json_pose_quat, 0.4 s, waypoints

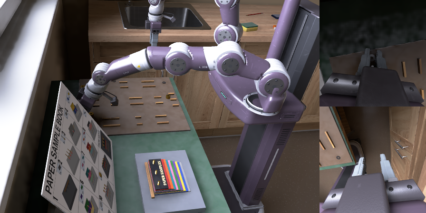R 343 -419 942, 0 0 -100, 0 -100 0, 37. L 697 -5 825, 40 -15 -90, -35 -94 0, 16. Base. Camera 622 941 1555, -20 -79 -59, -98 19 8
{"right": {"position": [0.343, -0.419, 0.942], "rotation": [0.002, -1.000, 0.000, 0.001], "gripper": 0.037}, "left": {"position": [0.697, -0.005, 0.825], "rotation": [0.037, 0.960, -0.172, 0.216], "gripper": 0.016}, "base": [0.000, 0.000, 0.000]}

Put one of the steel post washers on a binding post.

{"left": {"position": [0.686, -0.005, 0.861], "rotation": [0.038, 0.961, -0.168, 0.216], "gripper": 0.012}, "base": [0.001, 0.000, 0.000]}
